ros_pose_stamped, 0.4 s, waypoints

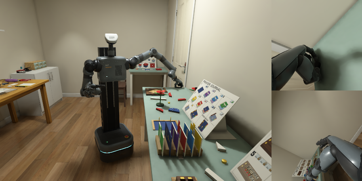R 533 -248 229, 81 56 17, 58 -82 -5, 96, tips 17 -13 122, 29 106 123, 6 107 125, -18 107 121. L 172 820 1, -19 13 -97, -34 -94 -5, 9, tips 17 -27 107, 25 -63 109, 6 -44 75, -13 -40 66. Base. Camera 1555 -438 538, -86 41 -31, 43 90 1
right_pose: {position: {x: 0.5328, y: -0.2484, z: 0.2287}, orientation: {x: -0.618, y: -0.176, z: -0.725, w: 0.247}}
right_gripper: {position: 0.0960}
right_thumb: {thumb_x: 0.0168, thumb_y: -0.0127, thumb_z: 0.1219}
right_index: {index_x: 0.0291, index_y: 0.1060, index_z: 0.1235}
right_middle: {middle_x: 0.0056, middle_y: 0.1070, middle_z: 0.1246}
right_ring: {ring_x: -0.0180, ring_y: 0.1068, ring_z: 0.1211}
left_pose: {position: {x: 0.1720, y: 0.8204, z: 0.0010}, orientation: {x: -0.979, y: 0.168, z: 0.105, w: 0.046}}
left_gripper: {position: 0.0094}
left_thumb: {thumb_x: 0.0169, thumb_y: -0.0273, thumb_z: 0.1074}
left_index: {index_x: 0.0254, index_y: -0.0625, index_z: 0.1089}
left_middle: {middle_x: 0.0056, middle_y: -0.0438, middle_z: 0.0748}
left_ring: {ring_x: -0.0131, ring_y: -0.0403, ring_z: 0.0662}
base: {forward: 0.0000, left: 0.0000, turn_left: 0.000}

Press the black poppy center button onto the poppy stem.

right_pose: {position: {x: 0.5328, y: -0.2480, z: 0.2289}, orientation: {x: -0.618, y: -0.176, z: -0.725, w: 0.247}}
left_pose: {position: {x: 0.1716, y: 0.8201, z: -0.0009}, orientation: {x: -0.979, y: 0.168, z: 0.106, w: 0.045}}
left_gripper: {position: 0.0000}
left_thumb: {thumb_x: 0.0180, thumb_y: -0.0377, thumb_z: 0.1032}
left_index: {index_x: 0.0244, index_y: -0.0535, index_z: 0.1037}
left_middle: {middle_x: 0.0056, middle_y: -0.0439, middle_z: 0.0706}
left_ring: {ring_x: -0.0132, ring_y: -0.0403, ring_z: 0.0620}
